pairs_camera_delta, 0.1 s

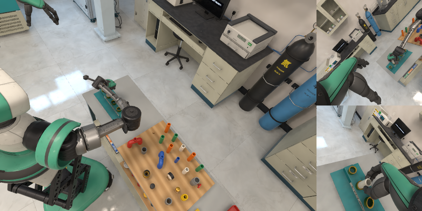R -353 -103 1231, -16 57 81, 35 -73 59, 17, tips 16 30 124, 24 63 125, 6 62 125, -10 42 56, -22 42 51. L -550 -394 836, -15 56 82, -91 24 -33, 96, tips 15 12 123, 21 -106 124, 4 -106 125, -13 -107 122, -28 -104 102. Base. Camera 1111, 15 -56 -82

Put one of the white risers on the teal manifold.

R: position x=-1 y=+3 z=+5 grip=-15 thumb thumb_x=+1 thumb_y=+11 thumb_z=-3 index index_x=-1 index_y=-6 index_z=-2 middle middle_x=+0 middle_y=-5 middle_z=-2 ring ring_x=+0 ring_y=+0 ring_z=+0 little little_x=+0 little_y=+0 little_z=+0 | L: position x=+0 y=+0 z=+0
